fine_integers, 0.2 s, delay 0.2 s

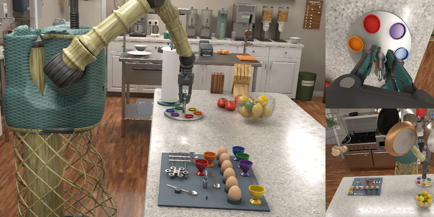R 576 276 94, -1 1 -100, -99 11 1, 25. Base. Camera 750 -1898 665, -13 95 -28, 99 15 4
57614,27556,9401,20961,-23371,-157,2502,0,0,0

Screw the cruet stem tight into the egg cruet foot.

57693,27429,9444,23627,-20663,-157,4041,-7,1,1
